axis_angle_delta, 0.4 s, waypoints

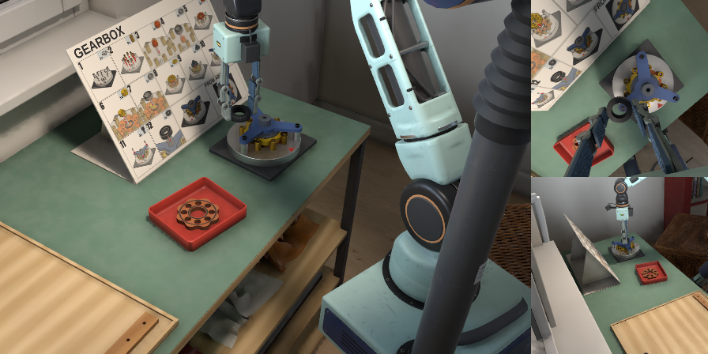R 583 -43 138, 0 1 -100, -19 -98 -1, 47. Base. Camera -346 660 903, 59 -50 -63, -62 -78 4

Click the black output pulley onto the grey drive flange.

position: -0.2 -6.6 -2.3; rotation: -0.71 -0.70 -0.09 0.5; gripper: 3.7
base: 0.0 0.0 0.0
